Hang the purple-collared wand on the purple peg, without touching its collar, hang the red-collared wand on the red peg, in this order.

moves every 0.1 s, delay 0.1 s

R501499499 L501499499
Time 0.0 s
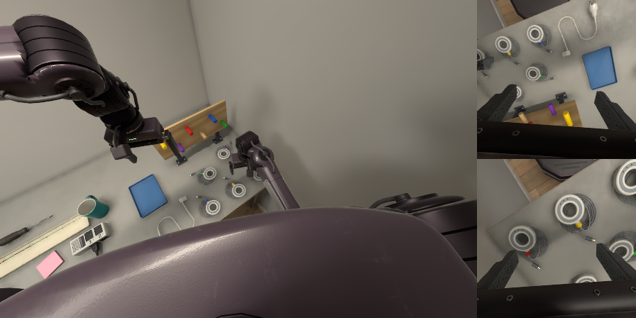C560 R511667329500600500402500479110e553624249 L442602309500600500402500479110e390513259

B500500505
B500500518
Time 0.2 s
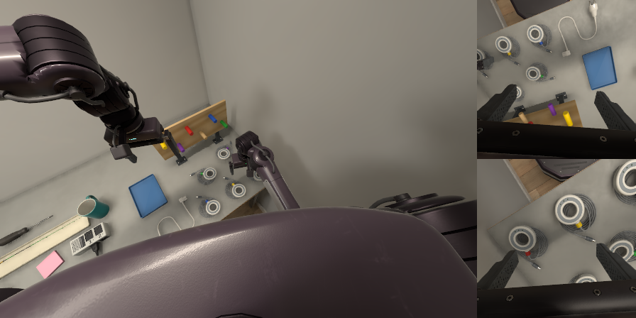C560 R511667329500600500402500479110e552623249 L442602309500600500402500479110e390513259

B500500534
B500500548
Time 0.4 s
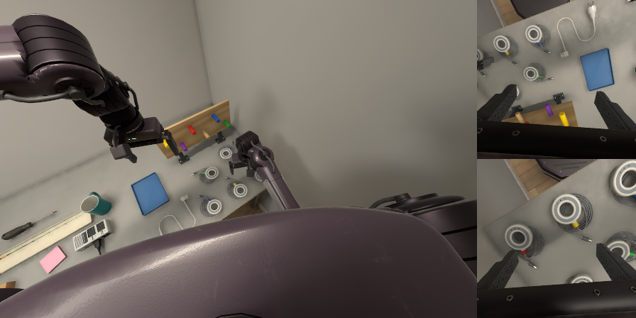C560 R510667329500600500402500479110e552623248 L441602309500600500402500479110e390513260

B500500559
B500500566
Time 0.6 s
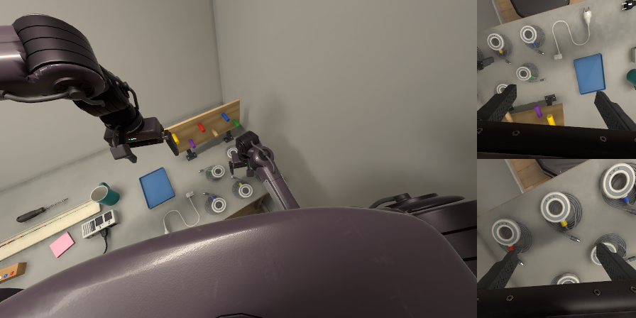C560 R510667329500600500402500479110e553623248 L442602309500600500402500479110e391513261

B500500567
R501500499 B500500562
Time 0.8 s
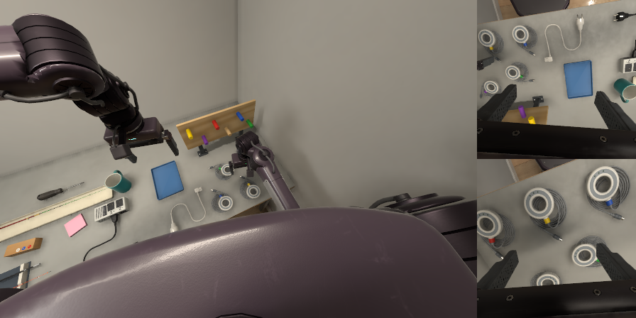C560 R511667329500600500402500479110e553623249 L442602309500600500402500479110e391513259

B500500553
B500500540
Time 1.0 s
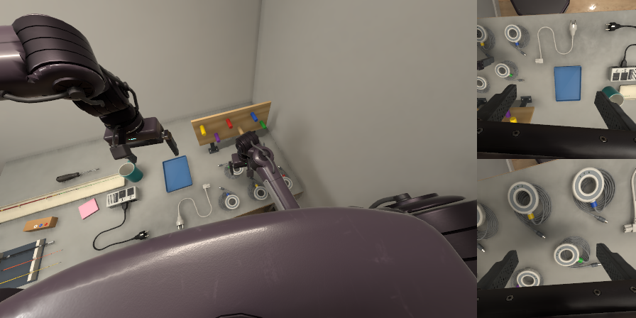C560 R511667329500600500402500479110e553624249 L442602309500600500402500479110e391513259

B500500525
hold
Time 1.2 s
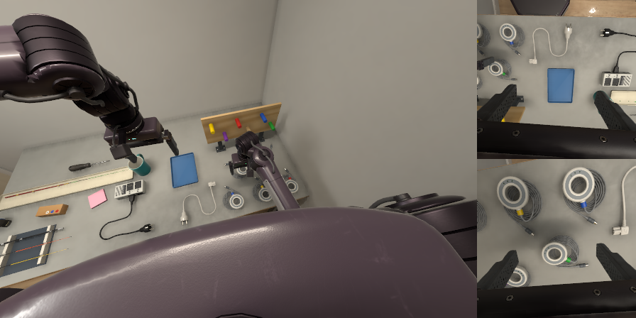C560 R511667329500600500402500479110e553623249 L442602309500600500402500479110e391513260

hold
hold
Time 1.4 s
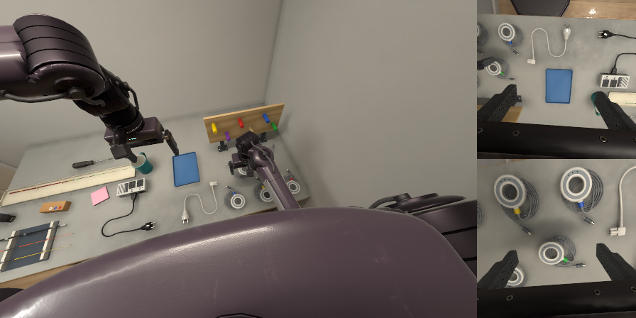C560 R511667329500600500402500480110e553623250 L442602309500600500402500479110e391513259

hold
hold
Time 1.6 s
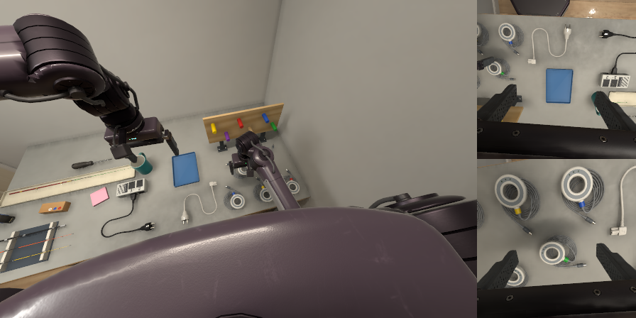C560 R511667329500600500402500479110e552623249 L442602309500600500402500479110e390513259

R503504502500500500483
R506510506501501500500
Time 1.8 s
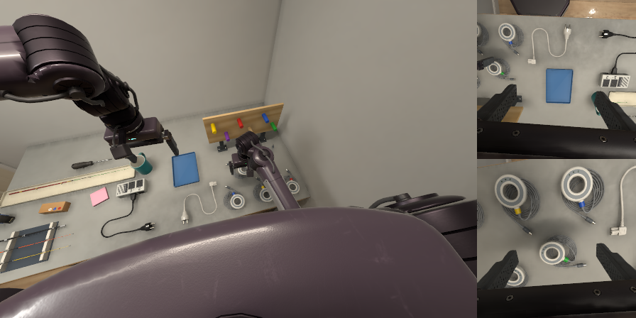C560 R511668330500600500402500480110e553623250 L442602309500600500402500479110e390513259

R511518513504505501500
R516524520507509501500
